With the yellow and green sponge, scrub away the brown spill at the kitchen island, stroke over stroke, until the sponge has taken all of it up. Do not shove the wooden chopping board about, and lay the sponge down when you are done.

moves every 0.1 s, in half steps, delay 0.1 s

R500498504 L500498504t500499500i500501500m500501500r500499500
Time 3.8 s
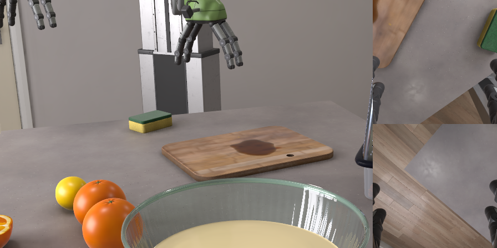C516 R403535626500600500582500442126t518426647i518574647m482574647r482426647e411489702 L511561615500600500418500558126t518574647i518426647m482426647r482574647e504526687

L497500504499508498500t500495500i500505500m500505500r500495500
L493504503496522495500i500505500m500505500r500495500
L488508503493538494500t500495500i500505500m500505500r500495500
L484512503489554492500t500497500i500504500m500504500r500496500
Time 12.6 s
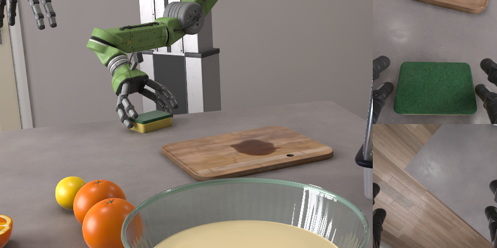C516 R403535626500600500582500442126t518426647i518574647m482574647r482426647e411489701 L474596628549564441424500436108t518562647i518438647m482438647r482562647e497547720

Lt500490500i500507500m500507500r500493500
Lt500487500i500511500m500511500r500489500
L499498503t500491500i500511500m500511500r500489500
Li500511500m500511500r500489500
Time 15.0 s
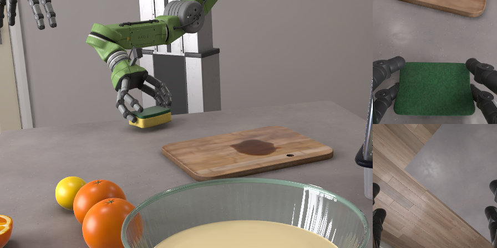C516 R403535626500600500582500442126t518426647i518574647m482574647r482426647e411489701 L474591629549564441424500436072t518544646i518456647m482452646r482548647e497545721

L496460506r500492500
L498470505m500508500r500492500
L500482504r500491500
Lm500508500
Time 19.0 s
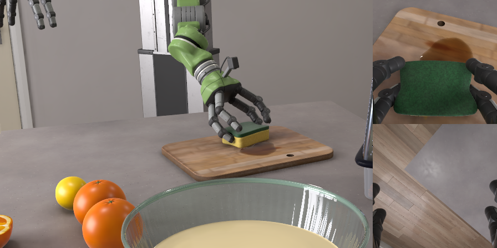C516 R403535626500600500582500442126t518426647i518574647m482574647r482426647e411489701 L532593580549564441423500436072t518544646i518456647m482456647r482545647e501548694

L529500477r500491499
L510500464m500506499
L486498460
L464498462r500493500
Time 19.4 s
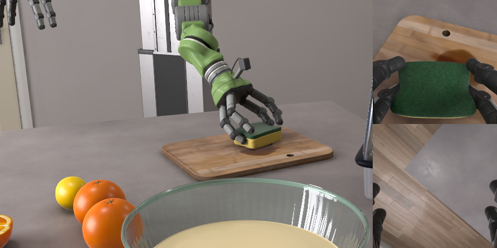C516 R403535626500600500582500442126t518426647i518574647m482574647r482426647e411489701 L535594573549564442424500435072t518544646i518456647m482455646r482543646e502546687

L454498464
L455498466
L474496464m500508500r500495500
L497496461m500509500
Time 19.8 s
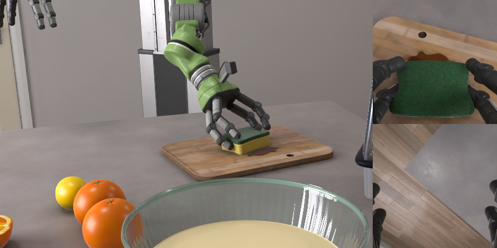C516 R403535626500600500582500442126t518426647i518574647m482574647r482426647e411489701 L527594565550564442424500435072t518544646i518456647m482454646r482542646e499544679

L519498471
L536500487r500495500
L545498512m500509500r500495501e517512508
L546498531r500495501e516518525
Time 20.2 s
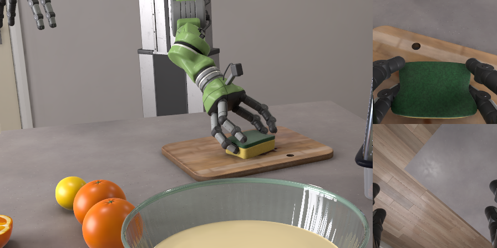C516 R403535626500600500582500442126t518426647i518574647m482574647r482426647e411489701 L533594561549564442424500436072t518544646i518456647m482457646r482545647e501543675

L547498542e516518534
L546498540m500506500r500492500
L546500522
L542500500r500491500
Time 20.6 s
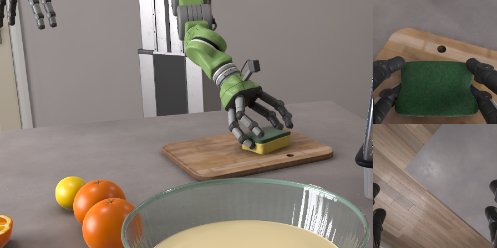C516 R403535626500600500582500442126t518426647i518574647m482574647r482426647e411489701 L543593568549564441424500436072t518544646i518456647m482458646r482546647e505546682

L527500478m500505500r500490499
L510498464
L486498460m500504500
L464498462r500492500
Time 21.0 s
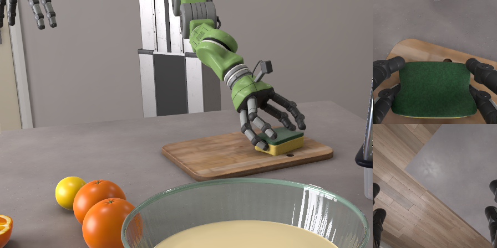C516 R403535626500600500582500442126t518426647i518574647m482574647r482426647e411489701 L545594561549564442424500435072t518544646i518456647m482456646r482543646e506543674

L452498465
L454496469m500507501
L464498475m500508501
L474494483m500509500r500495500
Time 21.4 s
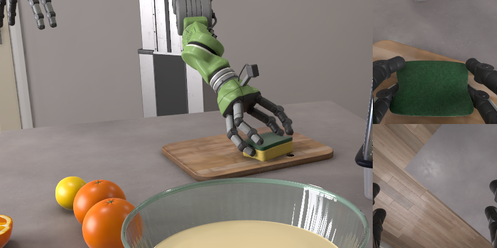C516 R403535626500600500582500442126t518426647i518574647m482574647r482426647e411489701 L537593554550564442424500435072t518544646i518456647m482453647r482542647e503540667

L488480494m500510500
L496462502m500511500r500496500
L492448515
L481446531m500509499
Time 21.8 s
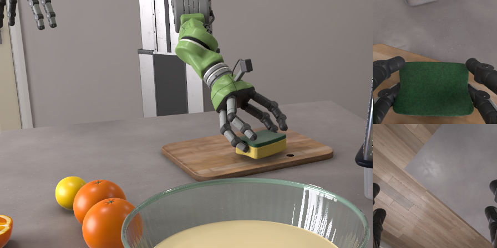C516 R403535626500600500582500442126t518426647i518574647m482574647r482426647e411489702 L535587553549564441424500436072t518544646i518456647m482456647r482544647e502538668

L467454551
L456460565m500508499
L447462574
L444462578
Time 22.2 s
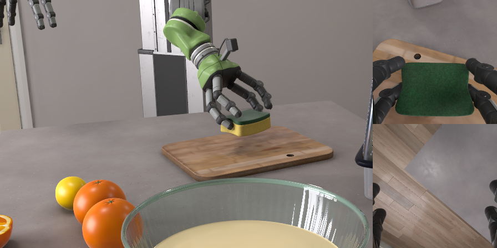C516 R403535626500600500582500442126t518426647i518574647m482574647r482426647e411489701 L526579565549564441423500436072t518544646i518456647m482457647r482544647e499541680

L445462579
L446462579m500506499r500494499
L446462579
L445462579
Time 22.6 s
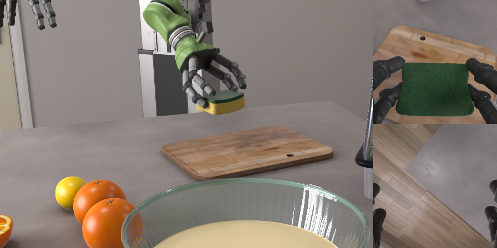C516 R403535626500600500582500442126t518426647i518574647m482574647r482426647e411489701 L514571582549564441423499436072t518544646i518456647m482457646r482545646e496543694

L447464576m500506499
L453468569e495502540
L463474553m500505500r500493500e496504529
L474482539
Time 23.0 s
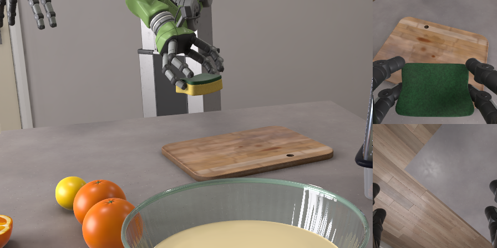C516 R403535626500600500582500442126t518426647i518574647m482574647r482426647e411489701 L504565595549564441423500436072t518544646i518456647m482457646r482545646e495543704

L486490522
hold
hold
Lr500493500
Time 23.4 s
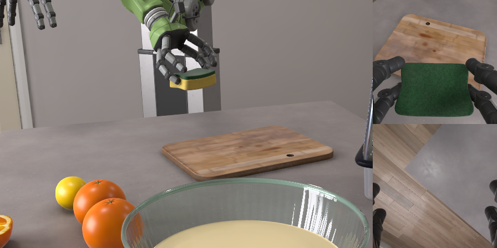C516 R403535626500600500582500442126t518426647i518574647m482574647r482426647e411489701 L502564597549564441424500436072t518544646i518456647m482456646r482544646e495543706

hold
L495500504
L481508511
L462520518
